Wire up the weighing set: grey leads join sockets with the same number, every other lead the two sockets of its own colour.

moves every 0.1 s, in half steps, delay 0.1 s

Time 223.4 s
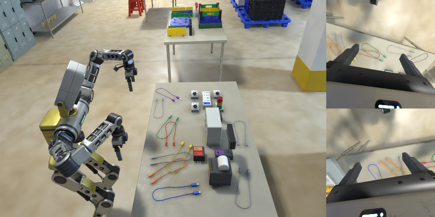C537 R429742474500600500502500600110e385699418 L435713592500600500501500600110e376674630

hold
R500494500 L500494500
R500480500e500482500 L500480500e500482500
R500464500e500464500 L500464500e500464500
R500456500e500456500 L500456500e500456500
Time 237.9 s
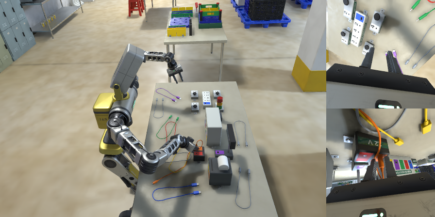C537 R534788519556573540442500581023e468725437 L516746653533594498406533489034e429700678

R490486492501500496500
R474472483
R452458467497500503500 L500500500
R438452452489500515500
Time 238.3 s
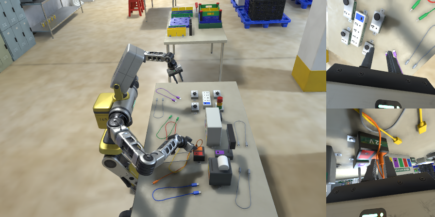C537 R531785517557572540442500581023e465724435 L516746653533594498406533489034e429700678

R427470442477500530500
R422494436469500542500
R422506436465500549500e496456501
R425508439463500553500
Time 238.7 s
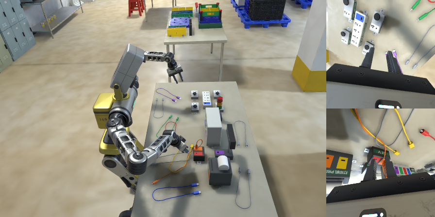C537 R516778505542586529442501581023e457715429 L516746653533594498406533489034e429700678

R427508442463500555500
R429508441463500555500
R429506441461500554500
R429504441461500554500
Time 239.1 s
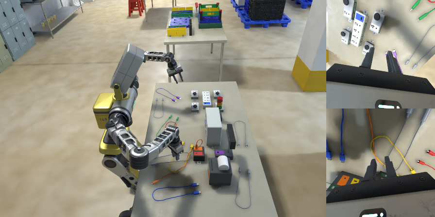C537 R499780490501600500442500581023e459708431 L516746653533594498406533489034e429700678

R428502438461500553500
R428502438464500551500
R430512443468500546500e522504516
R440524453472500539500e521510513
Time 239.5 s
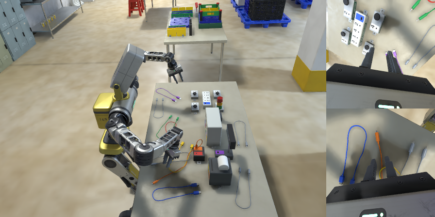C537 R483781477464590474442500581023e465707435 L516746653533594498406533489034e429700678

R460530468481500525500e519516513
R477528482489500513500
R490518492496500505500
hold
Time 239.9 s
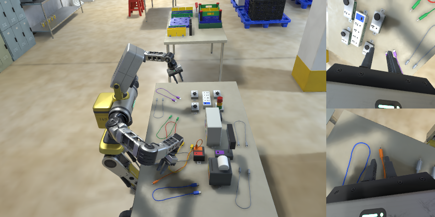C537 R476786471451579464442500581023e468710437 L516746653533594498406533489034e429699678

hold
hold
R489516490500502500500
R475532481500504500500
R469540479500506500500
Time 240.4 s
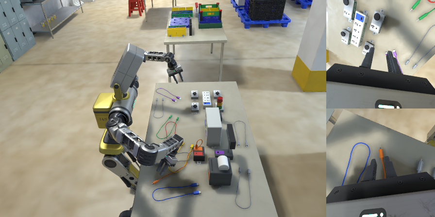C537 R475788471450579464442500581023e468711436 L516747653533594498406533489034e429699678

R475542481500506500500
R480542485500504500500
R485540489e486530491 Le500502500
R489530494500502500500e490526492
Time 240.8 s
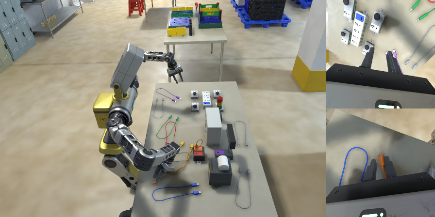C537 R469797466448579466445500584023e464716434 L516746653533594498406533489034e429699678

R497520497
R500510500
hold
R500502500
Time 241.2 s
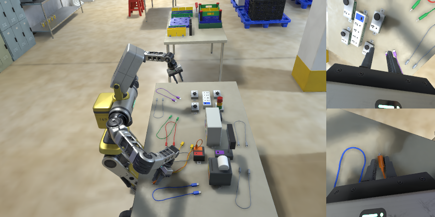C537 R468802465448578466446500584023e463719433 L516746653533594498406533489034e429699678

R500502500500500500477
hold
hold
hold
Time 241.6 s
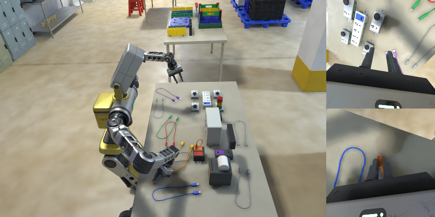C537 R468802466448578466446500584012e463719433 L516747653533594498406533489034e429699678

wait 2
R504482501
R508462503497504497500
R516452503490516486500
R522454503484530473500
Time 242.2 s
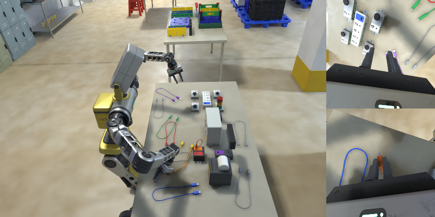C537 R469798466448579466447501585012e463718432 L516747653533594498406533489034e429699678

R531462502479540468500
R537472502478544463500
R540484501478546463500
R540490501481548462500
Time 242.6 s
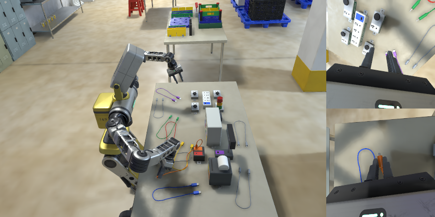C537 R476789466460586468479526594012e460714431 L516747653533594498406533489034e429699678

R540494501485548463500
R540498501487548464500
R539498498487550464500e496492499
R538498500489552463500e494490498
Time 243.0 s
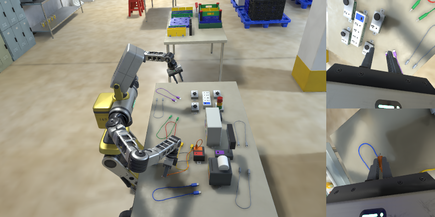C537 R483788466471591469516536592010e458713430 L516746653533594498406533489034e429699678

R536498499491552463500
R535498501495552465500
R535498501497552465500
R534500499497552465500
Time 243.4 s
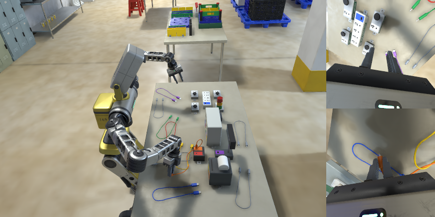C537 R492788466486595472563530571012e457711429 L516746653533594498406533489034e429700678

R534498499499552466500
R535498501503552467500
R535498501505554466500
R534498501507554466500
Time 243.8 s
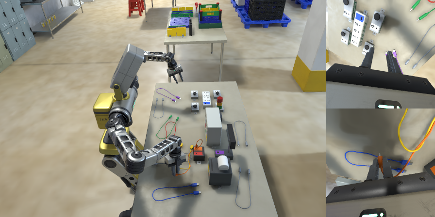C537 R500787466500597475591510541012e455712428 L516746653533594498406533489034e429700678

R534496501509554467500
R534496501510554470500e491502495
R534498501512554470500e493498496
R534498501515552469500
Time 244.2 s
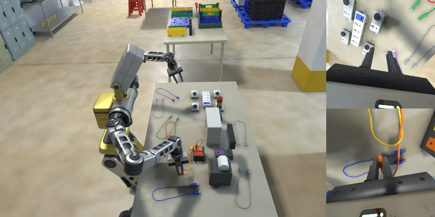C537 R506787467512597479599489506012e453714427 L516746653533594498406533489034e429700678

R534496501516552470500
R535496501518552470500
R536496499520554471500
R536496499522552472500
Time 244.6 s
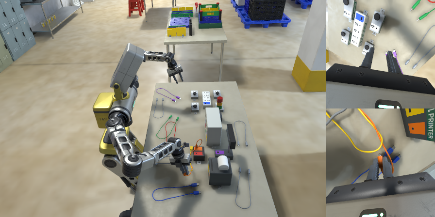C537 R515786467528595483586468461012e451715426 L516747653533594498406533489034e429699678

R535496501524550472500
R537494502526550473500
R538496500530550474500
R540496501532550475500
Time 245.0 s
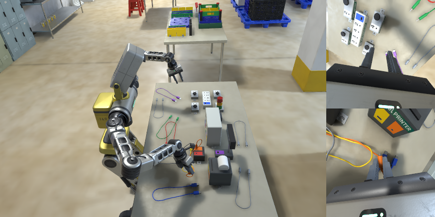C537 R523785467541590487557464427012e450717426 L516746653533594498406533489034e429699678

R540500501532548475500
R542504501534546475500e502510501
R540512501535546478500e504510501
R535518501535542478500e505518504
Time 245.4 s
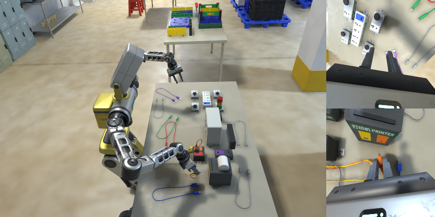C537 R531786467553584492521477405013e450720425 L516747653533594498406533489034e429699678

R527526501532536481500e503520503
R519530500526528485500
R515526501518518491500
R508522501510510495500
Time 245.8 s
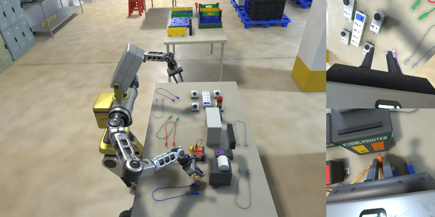C537 R537790467561579495497496400013e450723426 L516746653533594498406533489034e429699678

R504514499
hold
hold
hold
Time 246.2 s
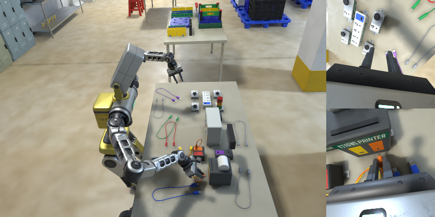C537 R538794467563578496493500400013e451725427 L516746653533594498406533489034e429699678

hold
R506500500
R511500499
R511500499499500502500
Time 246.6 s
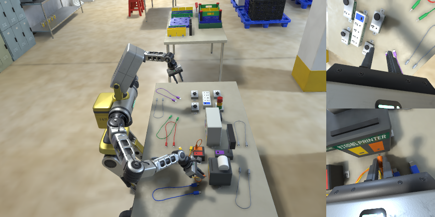C537 R539794467563578496493500400013e451725427 L516746653533594498406533489034e429699678

R511500499
R511500499
R511498499
R511498499
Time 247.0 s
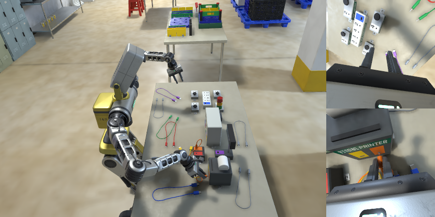C537 R541794467562578496493500400013e453725428 L516747653533594498406533489034e429699678

R511500499
R513500498
R515498499
R518498497
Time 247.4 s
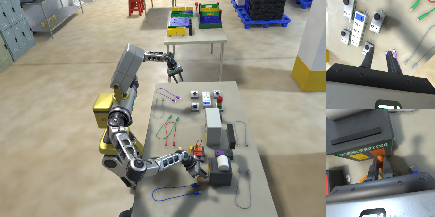C537 R542794467561579496493500400013e454725428 L516746653533594498406533489034e429699678

R520496498
R522496497
R527496496
R530494497
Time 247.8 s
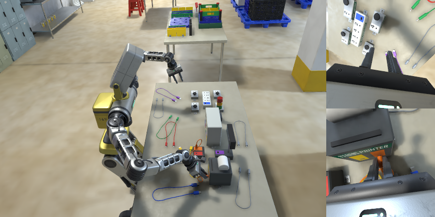C537 R543794467560580496493500400013e455725429 L515746653533594498406533489034e429699678

R526494498
hold
hold
R513498498 L490514505504500501497
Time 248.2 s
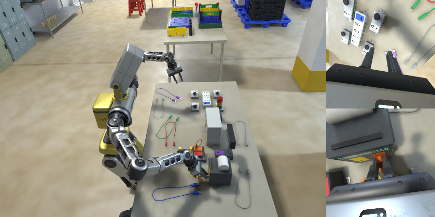C537 R543794467559580496493500400013e456725429 L515746653533594498406533489034e429699678

R503500499 L475526513511500504497
R500500500 L457540522521502507500
R500500500501500496510 L442552529528502511500
L432558534535502514500
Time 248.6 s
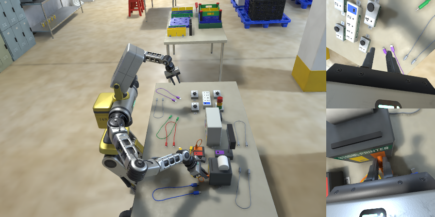C537 R543794467562579496493500400015e455726429 L509753657530595508405530493031e425694676

R498498499500500500500 L429558535539504515500
R490486499499500504500 L432556534540504518500
R479468499500500506500 L432556534542502520500
R463446496500500506500 L432558534539502521500
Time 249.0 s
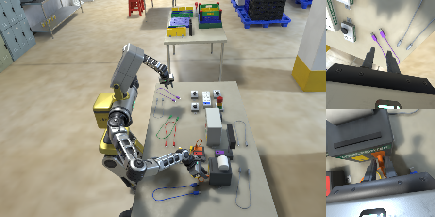C537 R542791467561579496493500400023e454725428 L494765664519592535402519503031e422687673

R451430488500500506511e451466475 L434558533537502521500
R440426472499500508500e437466475 L448560531532500517500
R435430460501500511500 L465560524525500515500
R435434449501500515500 L480548516516500509500
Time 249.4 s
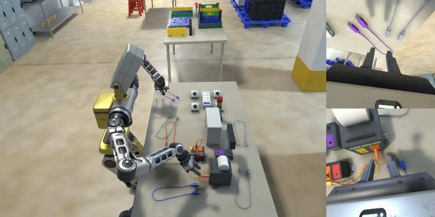C537 R533779464557582496493500400034e445719424 L482777670508583555400505507031e430689674

R433438442501500517500 L491534509507500504500
R432438439502500520500 L499518504
R432440439502500520500
R434440438502500520500
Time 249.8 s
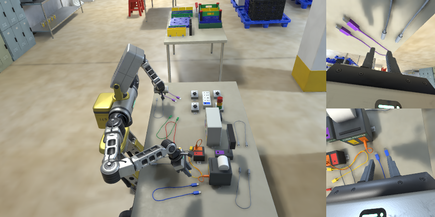C537 R516763450546589497493500400034e428716420 L479785673505579561400500507031e434696677

R434440438501500517500
R441444444501500515500
R449452451501500511500
R464464463499500508500
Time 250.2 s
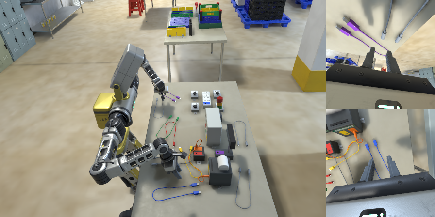C537 R503751438536593498493500400034e417717420 L479784673505579561400500507031e434696677

R475476475
R487490487
hold
R500500500
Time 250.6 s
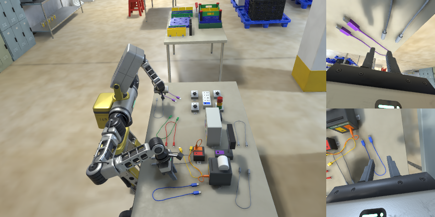C537 R499747434533594497493500400034e413718420 L479784673505579561400500507031e434696677

hold
L499504502
L500520506
L500540513502498501500
L499552516502496501500
L497552514500496500500
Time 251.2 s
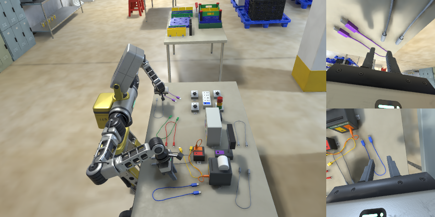C537 R498747434533594497493500400034e413718420 L480787674505579561400500507031e436700677

L499548510
L498542506500498500500
L499532504
L499520502
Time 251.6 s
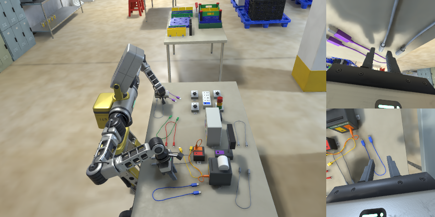C537 R499747434533594497493500400034e413718420 L479799677503579562400500504031e437708679

L500510500
hold
L500502500500500500469
hold
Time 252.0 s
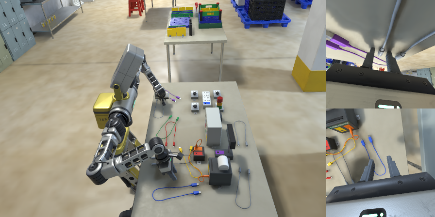C537 R498747434533594497493500400034e413717420 L479802677503578562400500504031e438711679

hold
hold
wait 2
L503482499
L509460497499500497500
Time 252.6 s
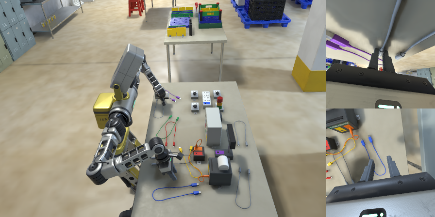C537 R498747434533594497493500400034e413718420 L479802677503578562400500504012e438711679

L531438496492494485500
L556432497484490472500
L578446501478486465500
L593466506473482460500
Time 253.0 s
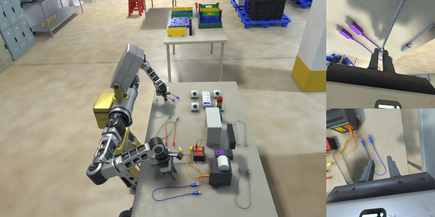C537 R499747434533594497493500400034e413718420 L485790676509581558401511500012e435700678

L597480507468480458500
L595482506463480458500
L591484505461480460500
L589486504460478461500
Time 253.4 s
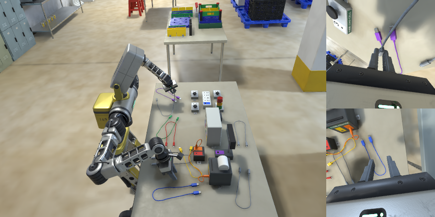C537 R499747434533594497493500400034e413718420 L505785677527587541409537480012e433699677

L585486503457478465500
L585484503456478467500
L585482505454478468500
L583484504453480472500
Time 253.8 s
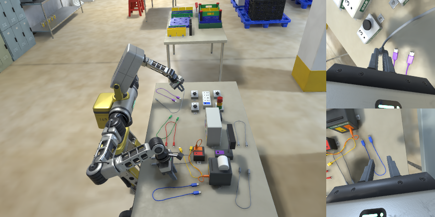C537 R499747434533594497493500400034e413718420 L524781678546587519427549452012e434705679

L585482505449480475500
L587480504448482479500
L589480504447482480500
L590482507449484483500
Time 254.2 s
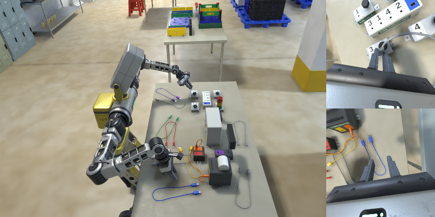C537 R499747434533594497493500400034e413718420 L540778679559581498443540429012e439717679

L592486508450486485500
L590494509453488489500
L571512507463490492500
L549528504472494495500
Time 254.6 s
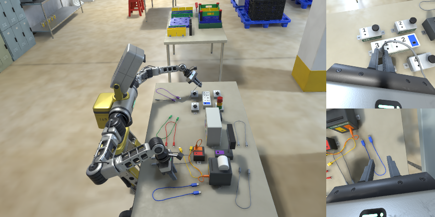C537 R499747434533594497493500400034e413718420 L562774681570566474456512411012e455736673

L524534504484496499500
L510532501
L501520503500498500500
hold
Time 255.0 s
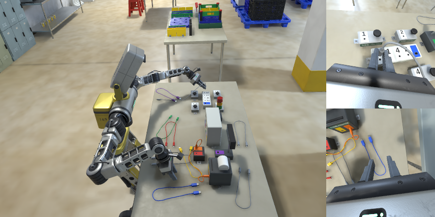C537 R499747434533594497493500400034e413718420 L569780681572561467458500409012e466741666

hold
hold
hold
hold
